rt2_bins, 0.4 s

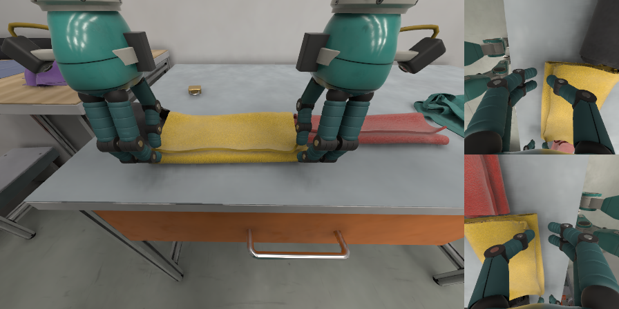R 369 -114 203, 0 1 -100, -100 -1 0, 21, tips 0 -20 145, 12 18 147, -12 18 146. L 364 121 205, 0 -1 -100, 100 1 0, 15, tips 0 17 146, 12 -15 147, -12 -15 147. Base. Head 0 43. Camera 188 0 351, 73 0 -68, 0 -100 0

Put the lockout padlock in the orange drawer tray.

0 128 128 149 128 129 128 213 128 128 128 128 128 128 128 128 128 128 128 149 128 128 128 225 128 128 128 128 128 128 128 128 128 128 128 128 128 128
